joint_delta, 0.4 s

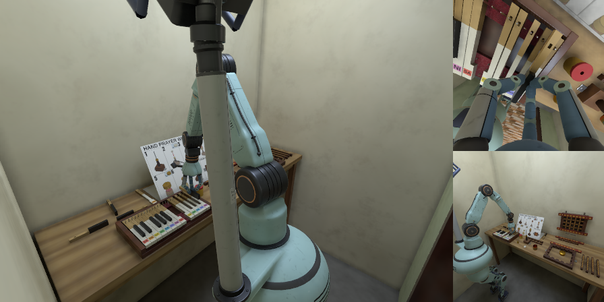R joints 12 23 121 11 30 68, 389 -71 97, 0 7 -100, 0 -100 -7, 6, tips 0 -14 146, 5 8 143, -5 8 143. Torso joints 283. Base. Camera -316 488 649, 61 -70 -37, -75 -66 1

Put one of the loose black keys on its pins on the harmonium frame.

R503513502498486497510t500526484i480483482m521483482
